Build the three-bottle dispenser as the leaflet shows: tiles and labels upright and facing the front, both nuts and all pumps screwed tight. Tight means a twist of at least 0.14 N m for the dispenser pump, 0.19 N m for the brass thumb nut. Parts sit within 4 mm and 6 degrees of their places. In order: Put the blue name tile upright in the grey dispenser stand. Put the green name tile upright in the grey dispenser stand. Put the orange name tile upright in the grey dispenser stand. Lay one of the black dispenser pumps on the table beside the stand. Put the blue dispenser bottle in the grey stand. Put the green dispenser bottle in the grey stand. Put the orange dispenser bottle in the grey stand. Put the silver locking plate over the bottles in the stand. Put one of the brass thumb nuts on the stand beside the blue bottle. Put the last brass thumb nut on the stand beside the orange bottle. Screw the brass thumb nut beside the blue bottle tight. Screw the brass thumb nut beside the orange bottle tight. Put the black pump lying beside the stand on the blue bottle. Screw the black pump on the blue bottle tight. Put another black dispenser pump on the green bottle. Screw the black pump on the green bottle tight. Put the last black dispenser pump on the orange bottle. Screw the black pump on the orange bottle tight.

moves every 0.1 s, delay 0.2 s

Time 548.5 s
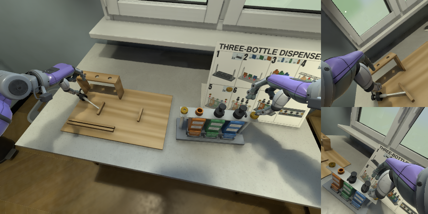C554 R578587318477597510497489599039t514520624i523574625m507574626r490540566e631529230 L422607354509595531465532412028t515483624i515423626m507456574r490460566e393570246 E503554

R551495488503528516500e490512455 L486508501502509507500
R552496487502528516500e489510460 L492504500501505504500
R548496488502527515500e489510468
R544496489502525514500
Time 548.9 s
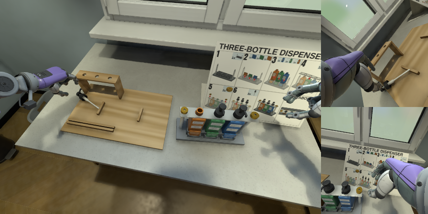C554 R599584313462588527540490591039t514520624i523574625m507574626r490540566e629533208 L412611355500594534445528422028t515483624i515423626m507456574r490460566e391565248 E503554

R537497491502521511500
R526498494502515508500
R517499496501510505500
R508499498
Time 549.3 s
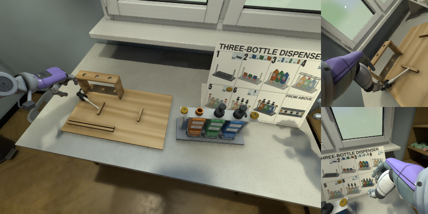C554 R617582310457579543569498572039t514520624i523574625m507574626r490540566e625537197 L412611355500594534444528422028t515483624i515423626m507456574r490460566e391565248 E503554

R502499500500501500500
R500500500
hold
hold
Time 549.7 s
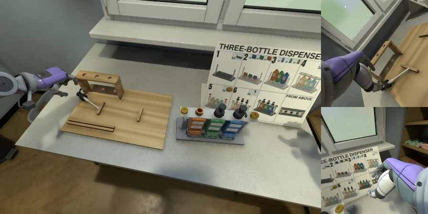C554 R620582309458578546574500568039t514520624i523574625m507574626r490540566e624537195 L412611355500594534444528422028t515483624i515423626m507456574r490460566e391565248 E503554

L500503502
L500508503
L501514506
L501520508
L500525511
